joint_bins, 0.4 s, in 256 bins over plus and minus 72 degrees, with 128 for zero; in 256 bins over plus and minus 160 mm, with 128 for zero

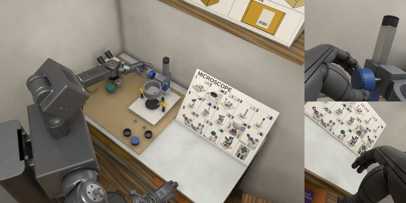R joints 49 58 -111 131 -35 -62 101, 371 -127 78, 39 15 -91, 85 31 42, 55, tips 13 6 104, 20 73 105, 5 73 106, -8 34 55, -18 32 50. L joints -11 45 16 80 133 -33 -35, 505 469 154, 60 -66 -44, -80 -48 -36, 33, tips 13 -16 104, 20 -61 105, 5 -62 105, -8 -36 47, -18 -35 43. Torso joints 775. Base. Camera 149 -554 1278, 21 59 -78, 94 -34 0

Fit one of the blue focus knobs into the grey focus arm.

128 128 128 128 128 128 128 173 128 128 128 128 128 128 128 128 128 128 128 128 128 128 128 130 127 126 128 127 129 129 58 128 128 128 128 128 128 128 128 128 128 128 128 128 128 128 128 128 128 128
